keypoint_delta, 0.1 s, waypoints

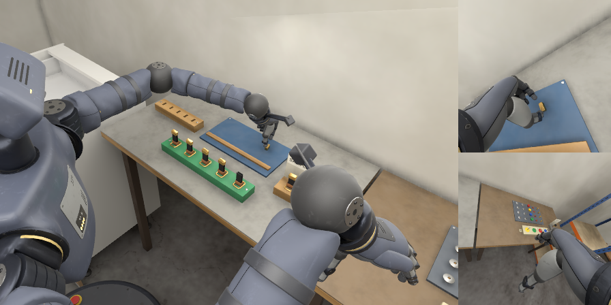R 209 469 280, 0 100 0, 98 0 22, 96, tips 15 -12 123, 21 106 124, 4 106 125, -13 107 122, -28 104 102. L 161 756 933, 0 100 0, -48 0 -87, 16, tips 15 -25 124, 15 -69 125, 7 -43 74, -10 -40 66, -22 -39 59. Base. Camera 802, 2 66 75, 100 -3 0

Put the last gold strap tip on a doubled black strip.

R500500501 L500518500498500496502500504t500500500i500501500m500500500r500500500l500500499 B500500499
